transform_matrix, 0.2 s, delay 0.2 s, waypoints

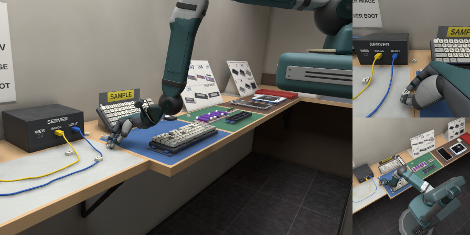R 602 254 834, 21 61 -76, 95 -32 1, 4, tips 17 34 125, 16 62 125, 6 44 74. Camera -23 775 1138, 56 -79 -25, -80 -59 6
matrix: 0.238 0.947 0.214 0.602 0.726 -0.320 0.609 0.254 0.646 0.010 -0.764 0.834; gripper: 0.004; thumb: 0.017 0.034 0.125; index: 0.016 0.062 0.125; middle: 0.006 0.044 0.074

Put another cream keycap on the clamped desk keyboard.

matrix: -0.026 1.000 0.002 0.604 0.955 0.025 0.295 0.255 0.295 0.009 -0.956 0.834; thumb: 0.015 0.034 0.124; index: 0.016 0.061 0.125
